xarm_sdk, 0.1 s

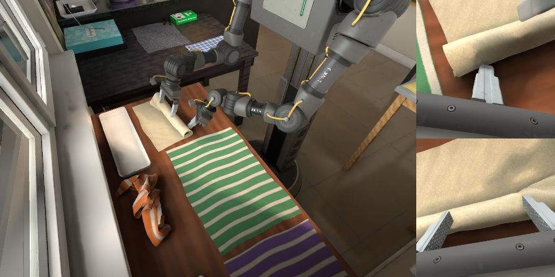R 538 -219 867, 34 2 -94, 5 -100 0, 110. L 480 -94 824, 53 -30 -79, -50 -87 0, 0. Camera 783 602 1606, -32 -57 -76, -86 51 -1
right.set_servo_cartesian([537.6, -219.2, 867.4, 179.9, -20.1, 2.9])
right.set_gripper_position(850)
left.set_servo_cartesian([479.7, -93.8, 824.2, -179.9, -37.8, -29.8])
left.set_gripper_position(0)

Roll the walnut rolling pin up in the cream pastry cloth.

right.set_servo_cartesian([524.7, -219.7, 868.2, 180.0, -20.1, 2.8])
left.set_servo_cartesian([479.4, -93.7, 824.3, -179.9, -37.9, -29.8])
left.set_gripper_position(3)
